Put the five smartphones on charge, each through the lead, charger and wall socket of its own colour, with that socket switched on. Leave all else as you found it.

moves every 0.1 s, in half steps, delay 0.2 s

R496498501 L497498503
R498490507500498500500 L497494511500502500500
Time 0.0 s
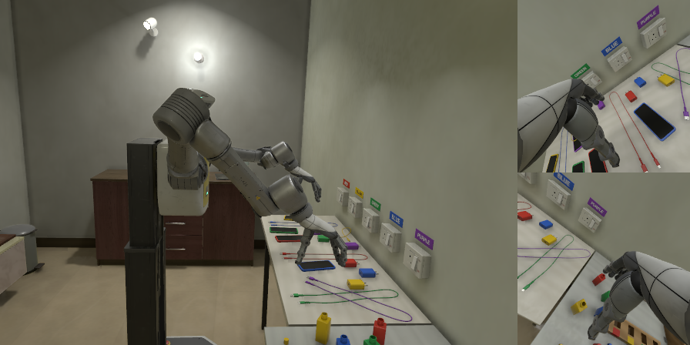C511 R550604487500600500600500509104t509490633i525612635m507613635r489613631e456504457 L556597627500600500400500491104t509510633i525388635m506387635r489387631e514565711

R502478514500494500500 L496488522500504500500
R507460526500486497500 L492480539499508499500
R511444533500482497500 L489472556499512499500
R516428542501478499500 L488464573499514499500
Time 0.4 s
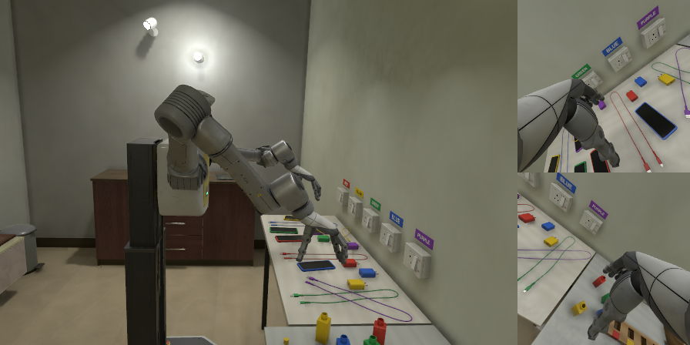C511 R551600490500600500599500514104t509490633i525612635m507613635r489613631e457500460 L555595631500600500400500494104t509510633i525388635m506387635r489387631e511564716

R519418551501474499500 L489458583499516499500
R522422551500474497500e533412608 L488460579499516499500
R519434542502478496500e519452566 L491466565499512499500
R514446530501482499500e507484523 L490470552500510500500
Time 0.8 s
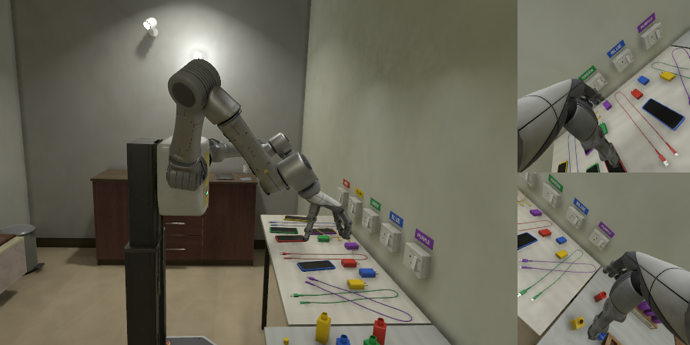C511 R555584500502600501595498531104t509490633i525612635m507613635r489613631e462481479 L553587647501600499400501506104t509510633i525388635m507387635r489387631e496557731

R511450525503482500500e501498504 L492468551500512500500
R513440529503480500500e501500501 L490462563500514500500
R516430539504478499500e503502500 L487458581499516499500
R515434540501478499500e506504495 L487454590499518499500
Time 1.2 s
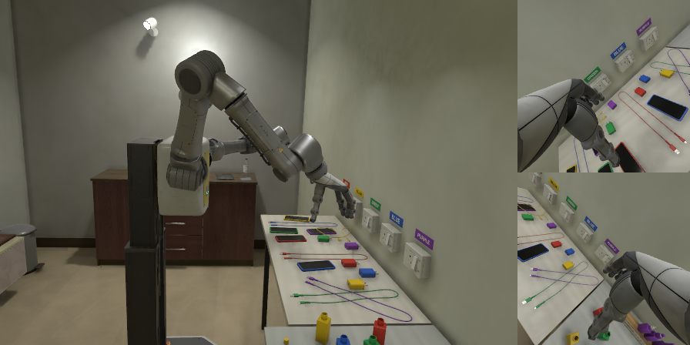C511 R559573507502600502589497545104t509490633i525612635m507613635r489613631e462478483 L552580659501600499401501515104t509510633i525388635m507387635r489387631e482550740

R511448533501482499500e508508490 L487456590499518499500
R509464519501488499500e508508490 L487456587500516497500
R507476510501492499500e507506493 L489456583500516497500
L488456579500516500500
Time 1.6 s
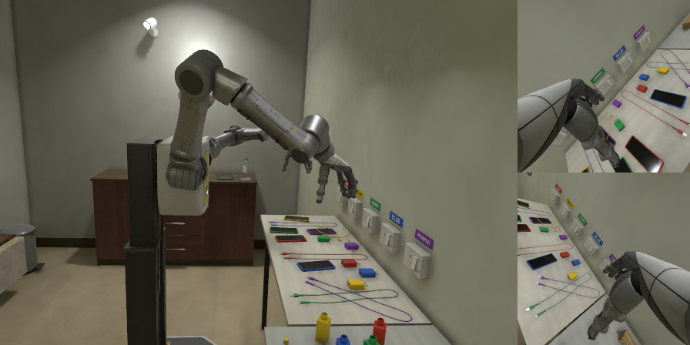C511 R562562514502600503583496556104t509490633i525612635m507613635r489613631e462479482 L549571678503600498404503528104t509510633i525388635m507387635r489387631e461539747

L489460575500516500500
L490466563499512499500
L492472551499510499500
L494480535500508500500
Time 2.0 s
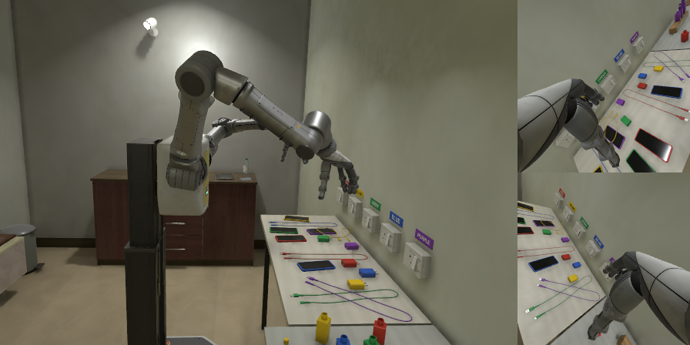C511 R563560515503600503582496558104t509490633i525612635m507613635r489613631e463479482 L547563693503600497408504538104t509510633i525388635m507387635r489387631e447530748

L496486522
L497492511
hold
hold
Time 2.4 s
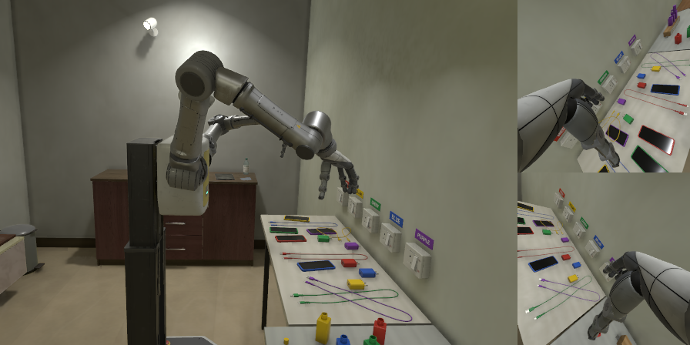C511 R563560515503600503582496557104t509490633i525612635m507613635r489613631e463479482 L547560699503600496409505542104t509510633i525388635m506387635r489387631e444528748

hold
R497498500
hold
R496496498 L496498498
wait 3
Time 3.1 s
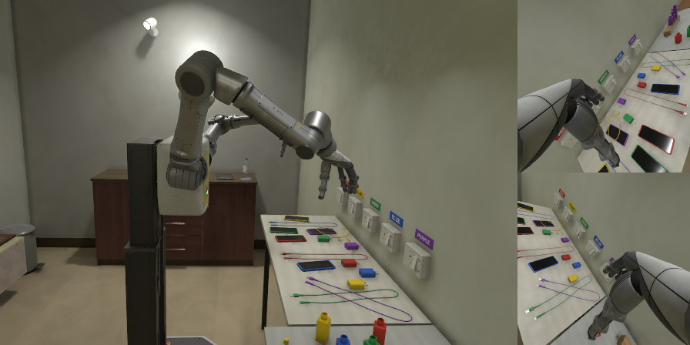C511 R562560515503600503582496557104t509490633i525612635m507613635r489613631e462479482 L546560699503600497409504542104t509510633i525388635m506387635r489387631e443528748

hold
R497500500 L497500500
R497506500e503508500 L497506500e504506499
R496514498e503518500 L497514500e504518499
R496524498e504528502 L499524499e506530500
R499534499e504536502 L499534499e506540500
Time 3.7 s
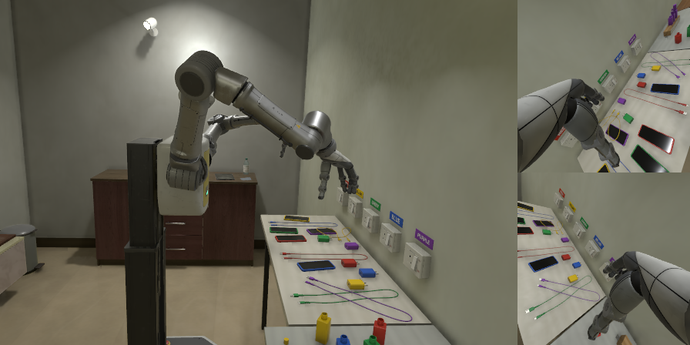C511 R562561515503600503582496557104t509490633i525612635m507613635r489613631e462481482 L546561699503600497409504542104t509510633i525388635m506387635r489387631e443529748

R499544499e506544500 L497544500e504544502
R497552500e507548496 L497550500e503546500
R497550500e506546497 L497548500e503546500
R497542500e506544500 L496542498e504546502
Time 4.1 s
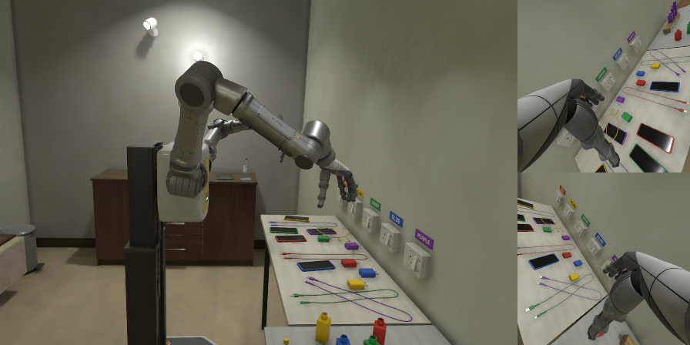C511 R562569514503600503582496557104t509490633i525612635m507613635r489613631e463490481 L546570699503600497409504542104t509510633i525388635m506387635r489387631e443538748

R497538500e504542502 L496540498e506546500
R497540500e503542500 L497540500e506544500
R497542500e506542500 L497542500e506544500
R497540500e504542502 L499538499e506544500
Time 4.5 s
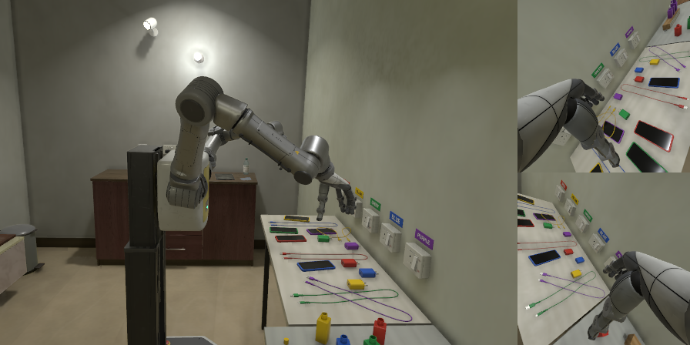C511 R562579515503600503582496557104t509490633i525612635m507613635r489613631e463499481 L546580699503600497409504542104t509510633i525388635m506387635r489387631e443547748

R497540497e503542500 L499540499e506544500
R497538497e503542500 L497538500e506544500
R497536500e504540502 L497536500e506544500
R497538500e504540502 L497538500e506544500
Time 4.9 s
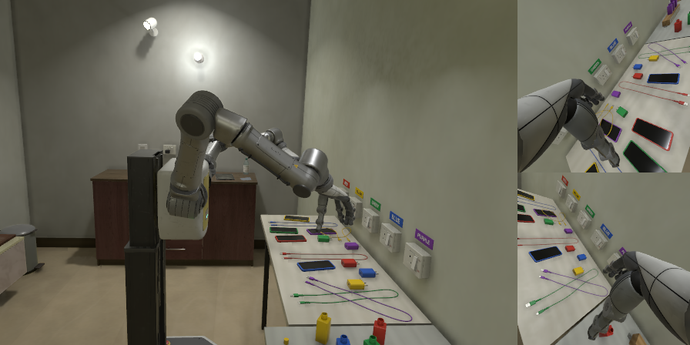C511 R562588514503600503582496557104t509490633i525612635m507613635r489613631e463508481 L546589699503600497409504542104t509510633i525388635m506387635r489387631e443555748

R497538500e504540502 L497538500e506542500
R497536500e504540502 L499536499e506542500
R499536499e504540502 L499536499e506542500
R499540499e504542502 L497538500e504544502
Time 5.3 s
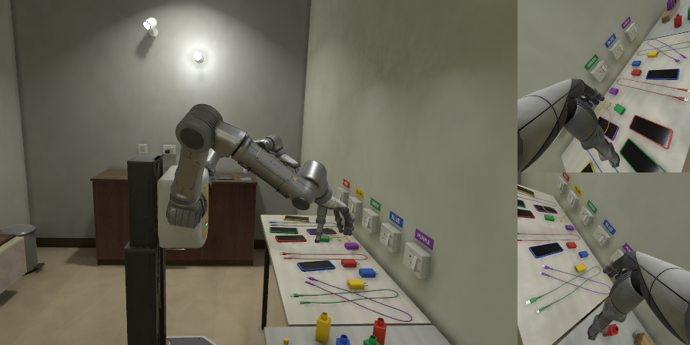C511 R562597515503600503582496557104t509490633i525612635m507613635r489613631e463516481 L546597699503600497409504542104t509510633i525388635m506387635r489387631e443564748

R497542500e504544502 L497540500e503544500
R497542500e503544500 L497544500e503546500
R497540500e503542500 L497540500e506546500
R499540499e503542500 L497538500e506544500
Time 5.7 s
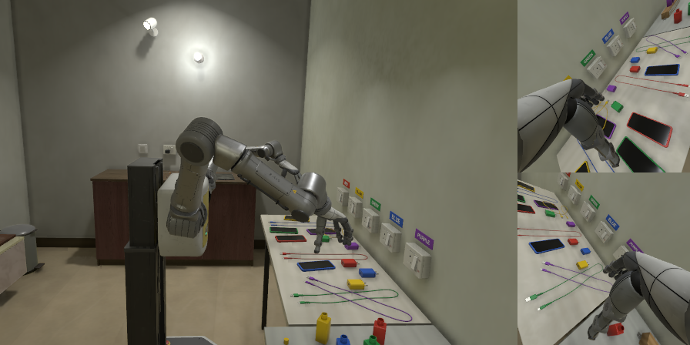C511 R562606515503600503582496557104t509490633i525612635m507613635r489613631e463525481 L546606699503600497409504542104t509510633i525388635m506387635r489387631e443573748

R499538499e504542502 L499538499e506544500
R497532500e501540504 L499534499e506544500
R497522500e500532506 L499524499e507540499
R496512498e501520504 L497512500e506526500
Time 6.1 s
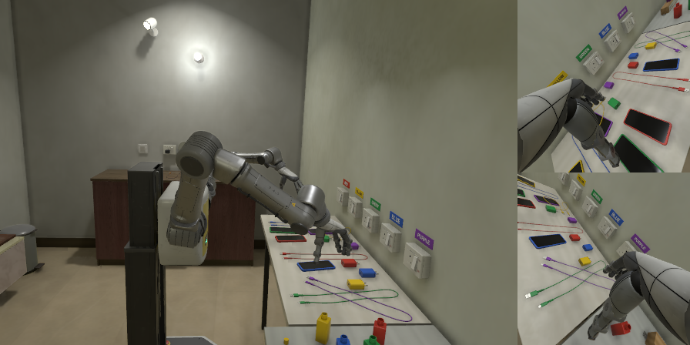C511 R562614515503600503582496557104t509490633i525612635m507613635r489613631e463534482 L546615699503600497409504542104t509510633i525388635m506387635r489387631e443582748

hold
R499500499
hold
hold
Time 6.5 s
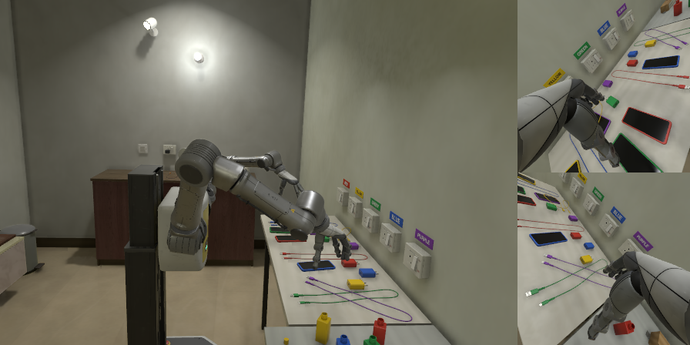C511 R562617515503600503582496558104t509490633i525612635m507613635r489613631e462536482 L546617699503600497409504542104t509510633i525388635m506387635r489387631e443585748

hold
R497486500e500502497
R497470500e496502496
R499456499e492500497
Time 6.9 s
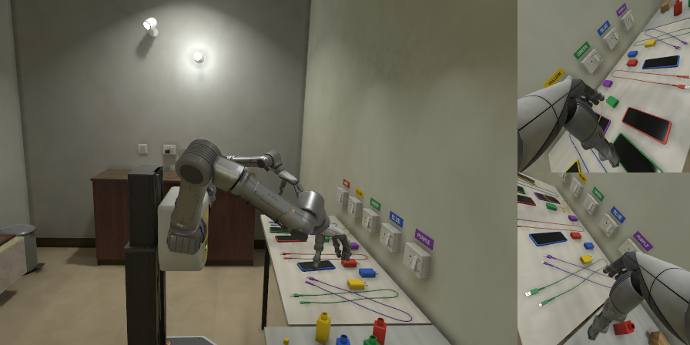C511 R562617515503600503582496557104t509490633i525612635m507613635r489613631e462536482 L546617699503600497409504542104t509510633i525388635m506387635r489387631e443585748

R500452500e494500500
R500458500e497500500
R499470499e499500499
R497484500
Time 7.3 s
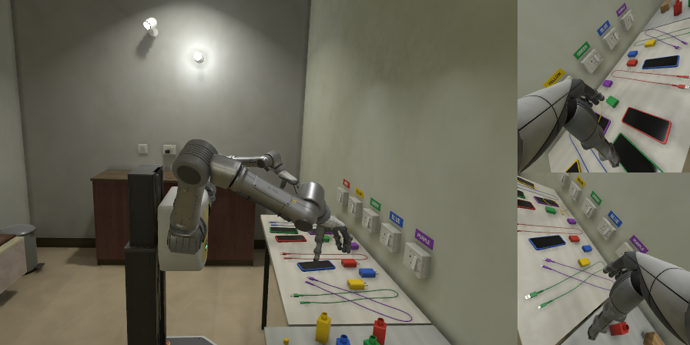C511 R563608515503600503582496557104t509490633i525612635m507613635r489613631e460536481 L546617699503600497409504542104t509510633i525388635m506387635r489387631e443585748

hold
hold
hold
hold
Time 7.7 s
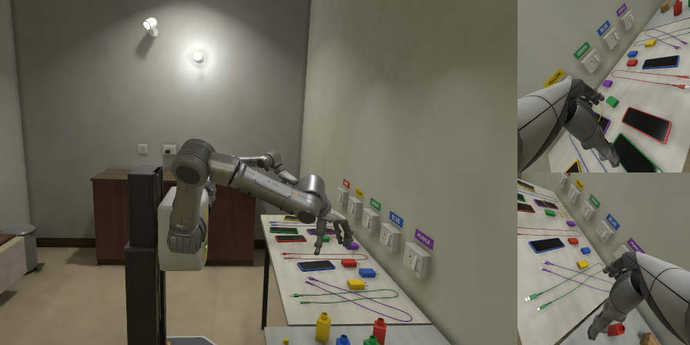C511 R563605515503600503582496557104t509490633i525612635m507613635r489613631e459536481 L546617699503600497409504542104t509510633i525388635m506387635r489387631e443585748

hold
R500496500501500499500
R503486503506500495500
R508474506512500489500e493508490
R511460509516500482500e488508487
R515446511521502478500e483514478
R521432508527504473500e480520469
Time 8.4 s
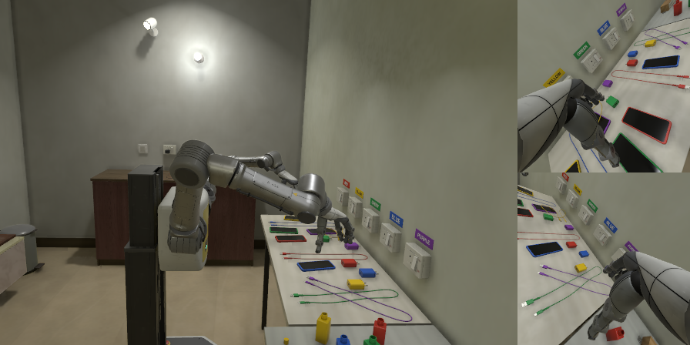C511 R564601516508599509581488557104t509490633i525612635m507613635r489613631e457537479 L546617699503600497409504542104t509510633i525388635m506387635r489387631e443585748

R523424501531504469500e479526465
R522416494533508468500e478532461
R522412486536512468500e477538456
R521414476538514468500e480544454
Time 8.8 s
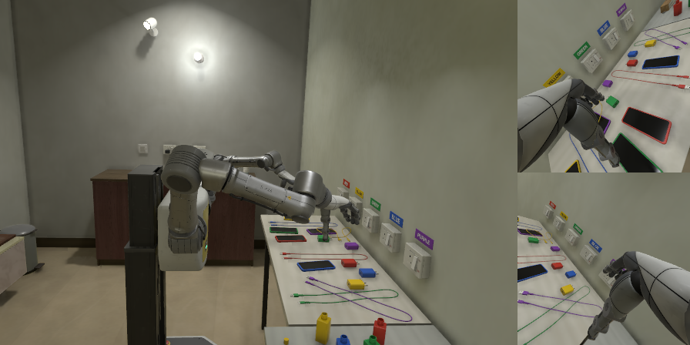C511 R570586518528592528578461550104t509490633i525612635m507613635r489613631e452542472 L546617699503600497409504542104t509510633i525388635m506387635r489387631e443585748

R520424466538518471500e483550451
R516440461537520478500e488556448
R516460458536520486500e494562449
R516484458532520493500e504568451
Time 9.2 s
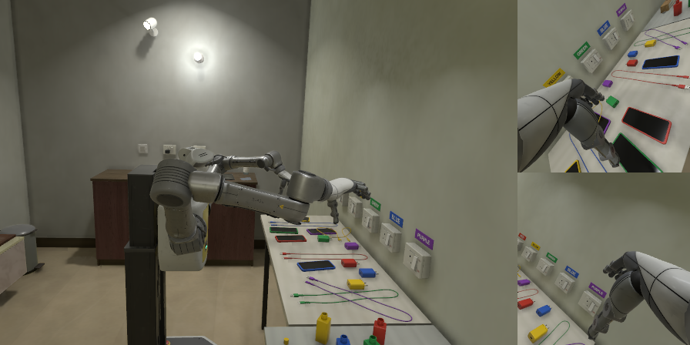C511 R576568513550573546571435527104t509490633i525612635m507613635r489613631e448551463 L546617699503600497409504542104t509510633i525388635m506387635r489387631e443585748

R517512463524518503500e512574451
R519540470511516512500e525580453
R520566477495510521500e539580459
R513584491476500527500e551576467
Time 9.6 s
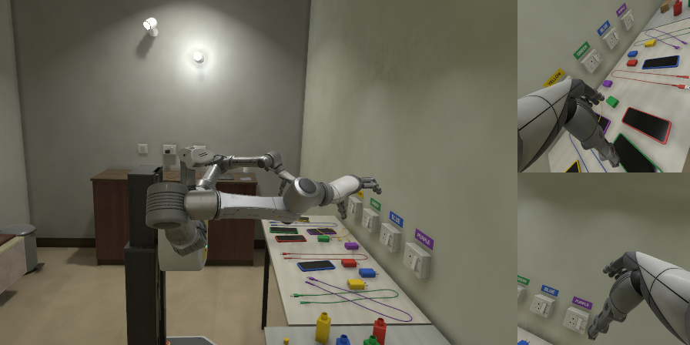C511 R580566505558562553572430503104t509490633i525612635m507613635r489613631e450565453 L546617699503600497409504542104t509510633i525388635m506387635r489387631e443585748

R501590504463488531500
R488586514455476530500
R476580519453464529500
R466566525455454525500e560542497
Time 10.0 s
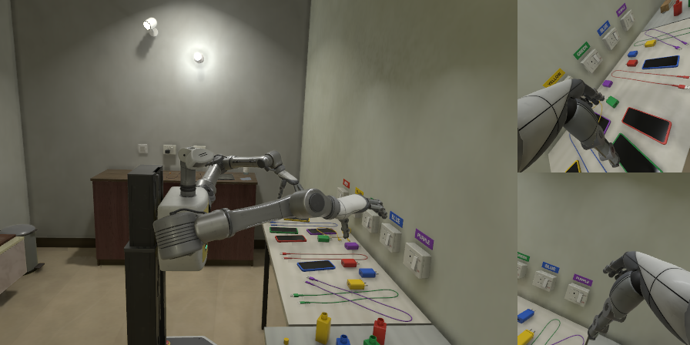C511 R582585504543581541583447517104t509490633i525612635m506613635r489613631e460579448 L546617699503600497409504542104t509510633i525388635m506387635r489387631e443585748

R459554529459448521500
R454540533465446515500
R455530530471446513500e553524508
R458522525475448509500e546516509
